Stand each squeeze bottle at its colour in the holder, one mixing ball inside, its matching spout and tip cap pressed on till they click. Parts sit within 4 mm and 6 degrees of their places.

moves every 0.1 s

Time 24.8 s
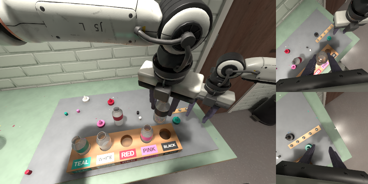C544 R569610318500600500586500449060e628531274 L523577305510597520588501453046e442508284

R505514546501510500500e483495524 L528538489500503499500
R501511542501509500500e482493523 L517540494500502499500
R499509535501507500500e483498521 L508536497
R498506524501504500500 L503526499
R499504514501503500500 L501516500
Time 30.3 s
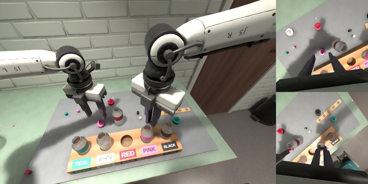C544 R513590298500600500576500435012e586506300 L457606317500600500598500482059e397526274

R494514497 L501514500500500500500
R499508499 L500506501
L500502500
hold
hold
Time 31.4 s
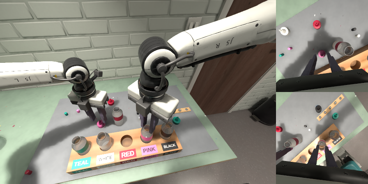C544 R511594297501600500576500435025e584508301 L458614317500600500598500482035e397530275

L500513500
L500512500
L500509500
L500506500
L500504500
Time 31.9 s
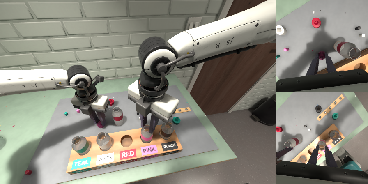C544 R511593297501600500576500435025e584508301 L458619317500600500598500482026e398533276

hold
hold
L500501500500500500474
hold
hold
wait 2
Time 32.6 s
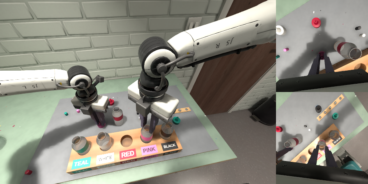C544 R511593297501600500576500435025e584508301 L458620317500600500598500482017e398533276

hold
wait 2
R503494503 L500492500
R507489507 L501481499e500487498
R518490515 L505465498
R528493523 L509453496501501500500
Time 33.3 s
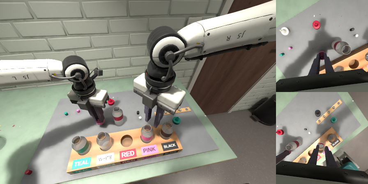C544 R517590302500600500576500435025e589508300 L459608316500600501598500482017e398528275

R535497529 L517450494502502500500
R536502530e532510488 L525454491502502500500
R533504527e527508488 L535462487503503499500
R528504523 L541471484505504499500
R523504519 L539482484505504499500
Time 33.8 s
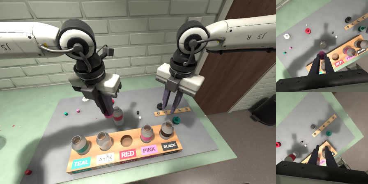C544 R535591316500600500576500435025e604513294 L476587310501600508597501476017e404516276

R520504517 L535490486504503498500e521488507
R524507520 L531495489503503498500e519490506
R530511525 L530497489503503498500
R533516528 L538498486504504498500
R533520528 L546499482506504498500
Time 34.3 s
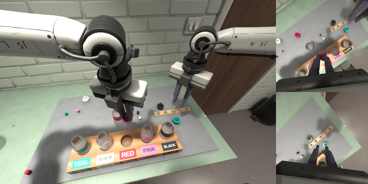C544 R550597329500600499576499435025e612520290 L496585302505599516595500470017e416510280

R530527524e509512496 L546502482506504498500
R525533520 L539505485504504498500
R516534515 L526507490502503498500
R509531508 L514508495
R504522504 L505506498501501499500
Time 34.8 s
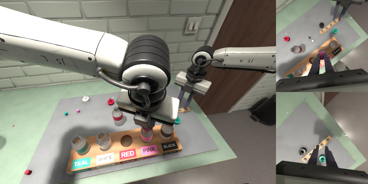C544 R560614337501600499576499435025e615527290 L511588296508597521594500466017e431509283

R501514501
R500507500 L499500500500500500500
hold
hold
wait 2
R500506500 L500503500
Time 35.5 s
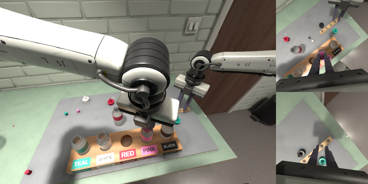C544 R560616337501600500576499435025e615528290 L511588296508597521594500466017e431509284

R499512500 L500506500
R500514500 L501505501
R500511500 L501502503499500501500
R500506500 L501501503494500503500
L501502502488500504500
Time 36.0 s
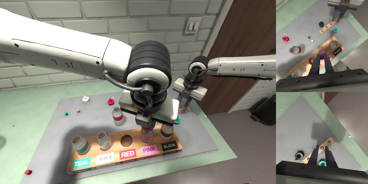C544 R560622337501600500576500435025e614531291 L511590297507598520594500465017e433511285

L501504502486500505500
L500505501488500504500
L500505500493500502500
L500505500498500501500
L500504500
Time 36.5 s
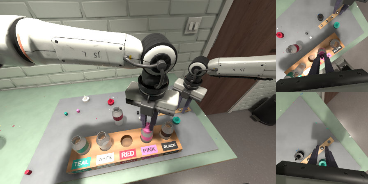C544 R560622337501600500576500435025e614531291 L511592297500600500594500465017e437516287

hold
hold
R500501500500500501475 L499502500500500500510
L499502500500500500505
R500500500 L500502500
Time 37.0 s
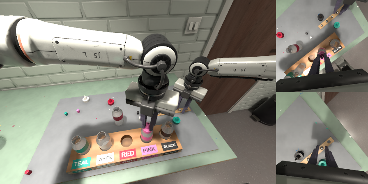C544 R560622337500600500576500435025e614531291 L511592297500600500594500465017e437516287

hold
hold
hold
hold
hold
L499506500
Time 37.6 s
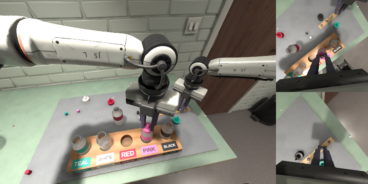C544 R560622337500600500576500435012e615531291 L511592297500600500594500465022e437516287

L498514499e499503501
L497518499e499504501
L497520499
L497516499
L498507500
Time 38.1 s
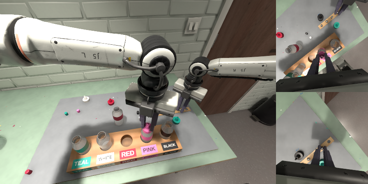C544 R560622338500600500576500435012e614531291 L511593297501600501594500465022e437515287

L499502500
hold
L499502500
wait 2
R500493498 L499496500500500500537
R500485494e503492496 L499489500
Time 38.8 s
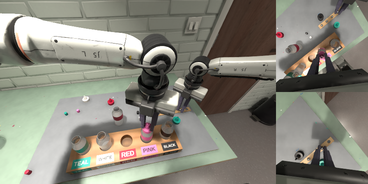C544 R560621337500600500576500435012e615530290 L511592297500600500594500465022e437515287

R500475484e508488490 L498480500
R499468474 L495475498501499500500
R496467467 L486479495500496500500
R493469463 L476487492500494501500
R489473465 L466497492500491501500
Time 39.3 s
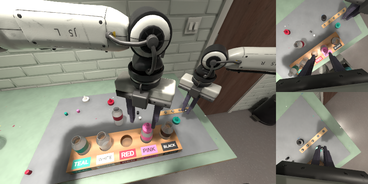C544 R558605323500600501576501435012e621525282 L505582295500600501595500470059e431510284

R487477470 L460505494500489500500
R487482477 L458511501499487500500e462503489
R487485482 L461513510499486500500e467505489
R481484481e490485506 L468513521500486500500e476508492
R474482478 L474513530500486501500e486509497
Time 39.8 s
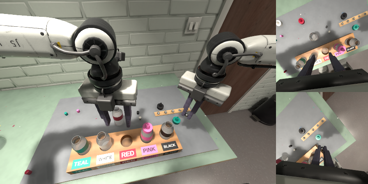C544 R550594310500600500576500435012e620520282 L484587299501600501600499494059e412512278

R467483478 L482512537499486501500e496509502
R463487481 L490511539500488500500
R467497487 L496509535500491500500
R474507492 L499506529500493500500
R485512496 L501504520501496501500
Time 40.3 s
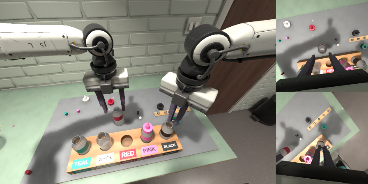C544 R534589301501600500576500435012e607512291 L479592316500600499599500514059e414517281

R494511499 L501503512501498501500
R499507500 L501501505501499500500
hold
hold
hold
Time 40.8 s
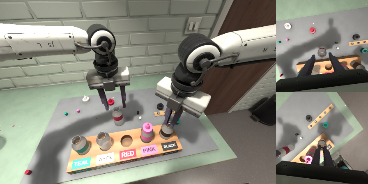C544 R531593300500600500576500435012e605513293 L479593321500600500598500517059e415518282

hold
R500500500500500499513 L500505500
L500512500
L500521500
L500527499
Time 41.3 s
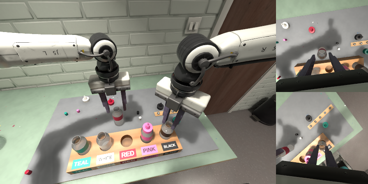C544 R531593300501600500576500435025e605513293 L479600321500600500599500517059e415520283

L500528499
L500525500
L500518500
L500510500
L500504500
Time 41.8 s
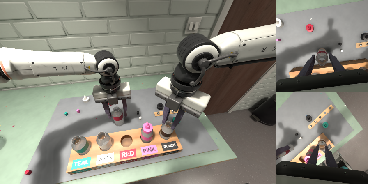C544 R531593300501600500576500435025e605513293 L479609320500600500598500517059e415526284

hold
hold
hold
L500500500500500500484
hold
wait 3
